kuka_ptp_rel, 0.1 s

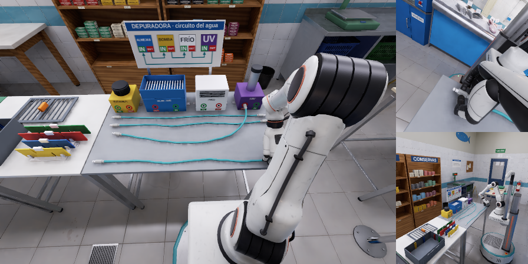R joints 22 22 116 -46 91 145, 365 -232 -2, 0 -13 -99, -100 2 0, 3, tips 25 48 154, 26 82 156, 9 61 97, -14 57 86, -30 57 78. Torso joints 478. Base. Head -2 52. Camera 16 153 688, 62 -2 -79, -3 -100 0

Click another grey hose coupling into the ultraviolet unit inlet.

PTP_REL {A1 -0.03, A2 -0.07, A3 -0.14, A4 -0.08, A5 0.28, A6 -0.16}
GRIP(0.0)
SET_middle({middle_x 0.0, middle_y -0.3, middle_z -1.4})
SET_ring({ring_x 0.1, ring_y 0.1, ring_z -1.1})
